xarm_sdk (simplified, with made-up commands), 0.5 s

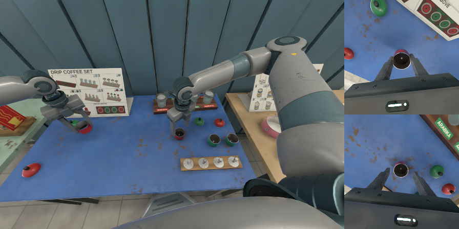R 461 -137 82, 0 -1 -100, 42 -91 1, 82. L 558 345 114, -1 0 -100, 50 -86 -1, 57. Base. Head -13 49. Camera 132 -16 596, 64 -15 -75, -22 -97 0
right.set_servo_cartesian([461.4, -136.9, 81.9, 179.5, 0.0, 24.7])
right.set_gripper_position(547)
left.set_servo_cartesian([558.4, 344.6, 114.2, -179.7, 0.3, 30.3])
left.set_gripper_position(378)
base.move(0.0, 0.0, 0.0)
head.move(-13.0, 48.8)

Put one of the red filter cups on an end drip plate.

right.set_servo_cartesian([459.6, -136.3, 80.6, 179.9, 0.0, 24.8])
left.set_servo_cartesian([619.8, 185.4, 148.1, -180.1, 0.0, 30.2])
left.set_gripper_position(334)
base.move(0.1, -0.1, 0.0)
